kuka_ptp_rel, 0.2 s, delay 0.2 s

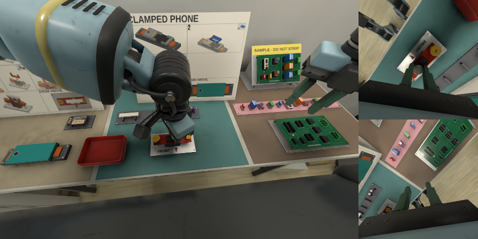R joints 144 72 -87 127 110 -104 97, 380 -323 179, 0 0 -100, -63 -78 0, 38. L joints 147 9 -110 113 -72 67 32, 386 -11 61, -1 0 -100, 89 45 -1, 24. Torso joints 320. Base. Camera 212 -7 406, 56 -6 -83, -10 -99 0

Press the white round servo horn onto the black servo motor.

R: PTP_REL {A1 -0.04, A2 -0.02, A3 -0.02, A4 -0.10, A5 -0.04, A6 0.01, A7 -0.09}
L: PTP_REL {A1 -0.54, A2 -0.23, A3 -0.48, A4 -0.10, A5 -0.65, A6 -0.42, A7 0.18}
L: GRIP(0.1)
